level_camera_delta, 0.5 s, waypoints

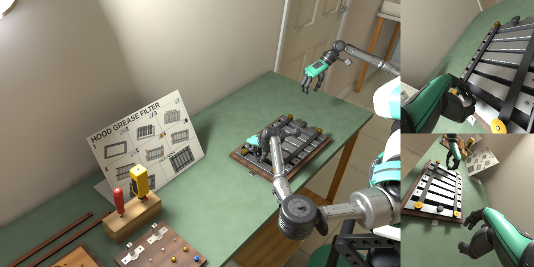R 520 837 1383, 0 100 1, -94 1 -35, 37, tips 15 21 124, 23 73 125, 6 73 125, -10 40 66, -21 39 60. L 247 931 1026, 1 100 -1, 27 -1 -96, 19, tips 15 -29 124, 24 -63 125, 7 -62 125, -10 -43 56, -22 -42 51. Base. Camera 991, 1 62 78, 100 -1 0

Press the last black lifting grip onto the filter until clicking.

R500500500500500500499t500500500r500500500l500500500 L500510500500500500485t504467486i497518493m499517492r500500500l501501500 B500500500
